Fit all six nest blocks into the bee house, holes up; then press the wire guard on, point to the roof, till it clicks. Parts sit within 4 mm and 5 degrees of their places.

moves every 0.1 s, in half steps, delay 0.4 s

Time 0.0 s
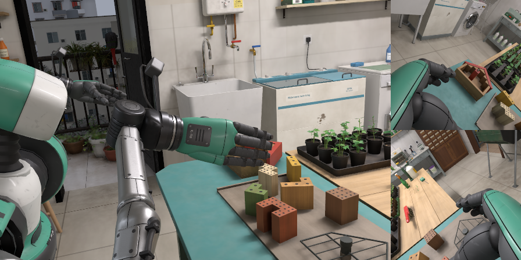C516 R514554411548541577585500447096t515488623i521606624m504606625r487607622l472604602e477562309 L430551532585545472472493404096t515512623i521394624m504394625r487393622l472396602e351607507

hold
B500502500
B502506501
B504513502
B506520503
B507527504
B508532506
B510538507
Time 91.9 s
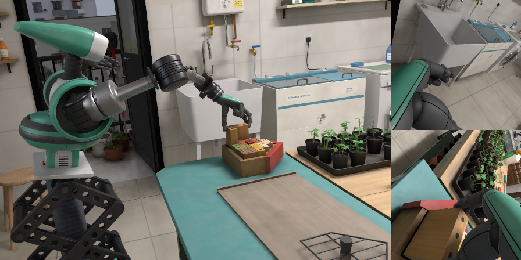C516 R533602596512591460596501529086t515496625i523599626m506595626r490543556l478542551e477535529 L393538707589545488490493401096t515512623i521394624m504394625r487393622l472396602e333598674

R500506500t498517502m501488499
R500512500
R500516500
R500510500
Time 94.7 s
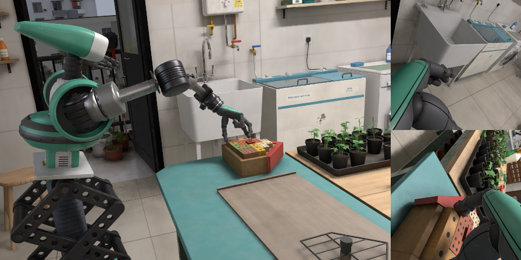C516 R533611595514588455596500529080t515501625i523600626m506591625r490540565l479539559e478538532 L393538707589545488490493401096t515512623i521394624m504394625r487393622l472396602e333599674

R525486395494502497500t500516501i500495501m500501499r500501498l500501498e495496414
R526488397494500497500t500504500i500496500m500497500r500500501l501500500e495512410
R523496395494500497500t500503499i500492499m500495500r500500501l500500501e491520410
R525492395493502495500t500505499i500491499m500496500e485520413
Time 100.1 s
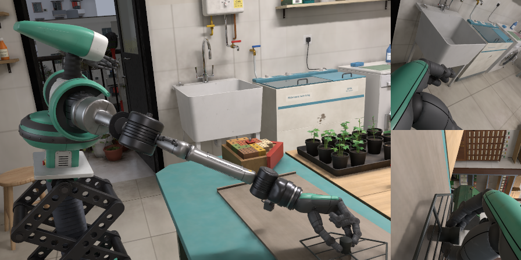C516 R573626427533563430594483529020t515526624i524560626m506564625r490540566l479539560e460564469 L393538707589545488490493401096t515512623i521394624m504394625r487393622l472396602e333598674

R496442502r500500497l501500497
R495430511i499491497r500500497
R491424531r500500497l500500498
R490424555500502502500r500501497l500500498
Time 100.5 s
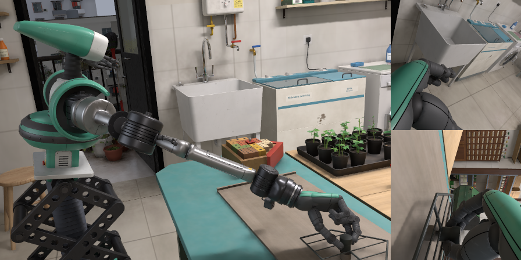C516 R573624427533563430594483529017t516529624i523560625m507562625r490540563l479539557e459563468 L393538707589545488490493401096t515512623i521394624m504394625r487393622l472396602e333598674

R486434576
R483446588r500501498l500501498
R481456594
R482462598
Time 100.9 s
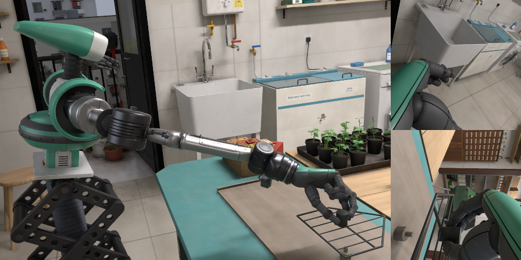C516 R572609431533563430594483529017t516529624i524559625m506562625r490540559l479539554e453559463 L393538707589545488490494401096t515512623i521394624m504394625r487393622l472396602e333598674

R482468602r499501499l500501499
R482476602
R482480602
R482482604500502500500r500502499l500501500e526484515
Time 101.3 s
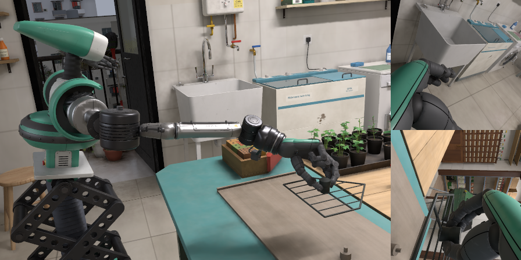C516 R568597453533563430594483529017t516529624i524559625m506562625r490541557l479540552e448557459 L393538707589545488490493401096t515512623i521394624m504394625r487393622l472396602e333598674

R480484605e528482521
R480484605e531482525
R480492605
R482490604
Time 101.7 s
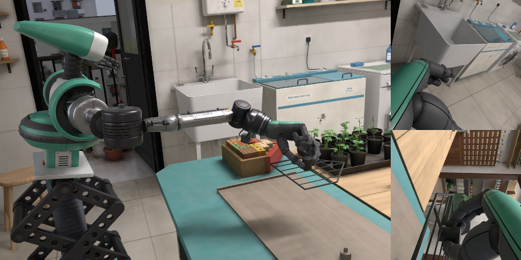C516 R564593475532563430594483528017t516529624i524559625m506562625r490542556l478541551e452556461 L393538707589545488490493401096t515512623i521394624m504394625r487393622l472396602e333598674

R480492605
R480494605
R478496605e544480556
R480496605t500518495i498492498e542480560
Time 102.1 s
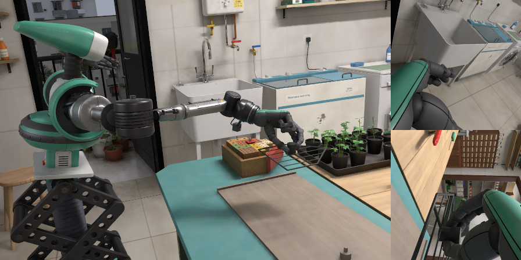C516 R560590498532563429595483528017t516529624i524559625m506562625r490543556l478542551e459552468 L393538707589545488490493401096t515512623i521394624m504394625r487393622l472396602e333598674

R480496605e541480566
R478502605502502500500
R478500603
R478504603
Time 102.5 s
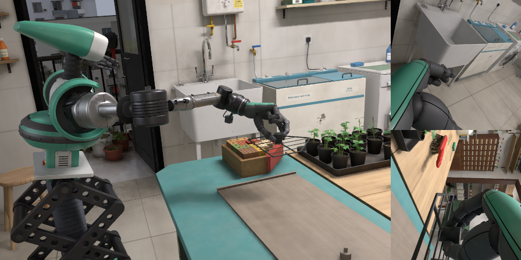C516 R556589518532563429595483528017t516529624i524559625m506562625r490543556l478542551e466550476 L393538707589545488490494401096t515512623i521394624m504394625r487393622l472396602e333598674

R480504605
R480506605e525498590
R480508603e519498593
R478512603e514502593
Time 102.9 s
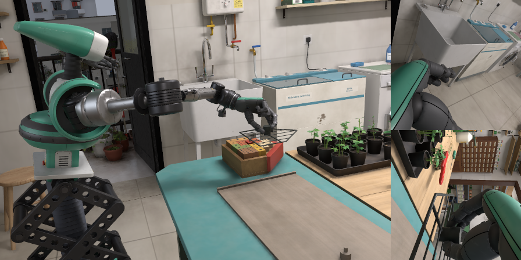C516 R551590543532563429595483527017t515529624i523560626m506562625r490543556l478542551e476547495 L393538707589545488490493401096t515512623i521394624m504394625r487393622l472396602e333598674

R478516601e507508592
R480518597500500500500e501514592
R484524578e498518577
R488530556
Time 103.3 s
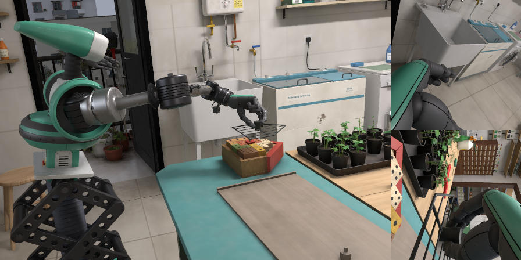C516 R547592565531563429595483527017t515529624i523560626m506562625r490543556l478542551e480547514 L393538707589545488490493401096t515512623i521394624m504394625r487393622l472396602e333598674

R495532529
R499526508
R500518498
Rt499518495i499492497m500490496
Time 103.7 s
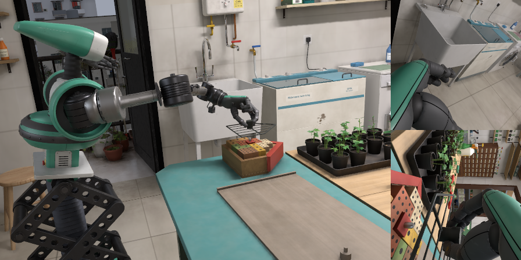C516 R543597583531563429595483526017t515529624i523560626m506562625r490543556l478542551e480551531 L393538707589545488490493401096t515512623i521394624m504394625r487393622l472396602e333599674

hold
hold
R504508498500498502500
R508516495500496504500
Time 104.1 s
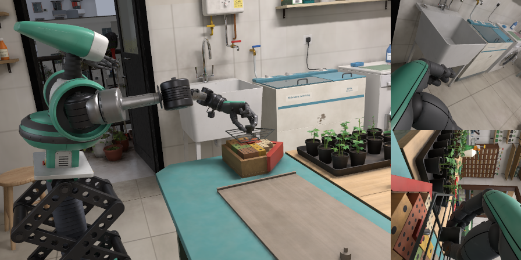C516 R543601584531563429595483526017t515529624i523560625m506562625r490543556l478542551e480553533 L393538707589545488490493401096t515512623i521394624m504394625r487393622l472396602e333598674

R506516495
R502512498
R500514500
R500514500
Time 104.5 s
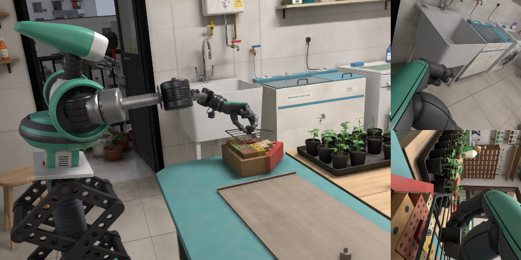C516 R544603583531564430595484528017t514529624i523559625m506562625r490543556l478542551e480554532 L393538707589545488490493401096t515512623i521394624m504394625r487393622l472396602e333599674

R500508500t502518494i499494498
hold
R498500500
hold
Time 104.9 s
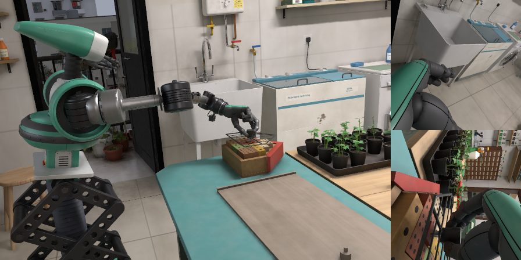C516 R544607583531564430595485528017t514529624i523559625m506562625r490543556l478542551e480555532 L393538707589545488490493401096t515512623i521394624m504394625r487393622l472396602e333599674

hold
hold
R500486500
R500476500
